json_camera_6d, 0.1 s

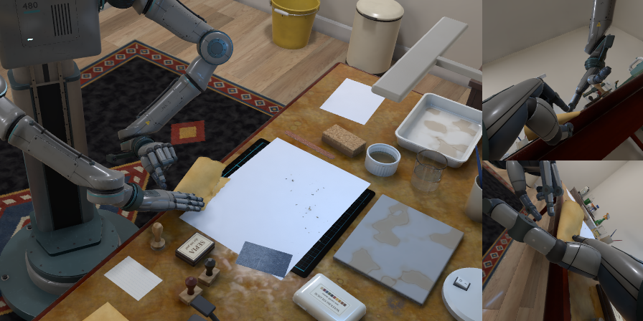R -184 156 1563, 18 80 57, 80 -46 39, 93, tips 123 8 34, 27 142 91, 5 150 96, -17 141 93, -39 120 81. L -197 49 1636, 44 82 -35, -27 50 82, 11, tips 12 -22 122, 20 -57 122, 5 -38 85, -11 -32 79, -15 -32 66. Camera 1104, 7 -77 -64
{"right": {"position": [-0.184, 0.156, 1.563], "rotation": [-0.576, -0.387, 0.720, 0.797, -0.459, 0.391], "gripper": 0.093, "thumb": [0.123, 0.008, 0.034], "index": [0.027, 0.142, 0.091], "middle": [0.005, 0.150, 0.096], "ring": [-0.017, 0.141, 0.093], "little": [-0.039, 0.120, 0.081]}, "left": {"position": [-0.197, 0.049, 1.636], "rotation": [-0.854, 0.268, -0.446, -0.273, 0.500, 0.822], "gripper": 0.011, "thumb": [0.012, -0.022, 0.122], "index": [0.020, -0.057, 0.122], "middle": [0.005, -0.038, 0.085], "ring": [-0.011, -0.032, 0.079], "little": [-0.015, -0.032, 0.066]}}

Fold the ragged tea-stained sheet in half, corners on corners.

{"right": {"position": [-0.184, 0.157, 1.563], "rotation": [-0.577, -0.387, 0.720, 0.798, -0.455, 0.395], "gripper": 0.093, "thumb": [0.122, 0.007, 0.034], "index": [0.027, 0.140, 0.092], "middle": [0.005, 0.150, 0.097], "ring": [-0.017, 0.141, 0.093], "little": [-0.040, 0.120, 0.081]}, "left": {"position": [-0.197, 0.051, 1.635], "rotation": [-0.841, 0.283, -0.462, -0.278, 0.506, 0.816], "gripper": 0.011, "thumb": [0.015, -0.024, 0.122], "index": [0.016, -0.069, 0.123], "middle": [0.006, -0.036, 0.087], "ring": [-0.009, -0.031, 0.078], "little": [-0.017, -0.032, 0.071]}}
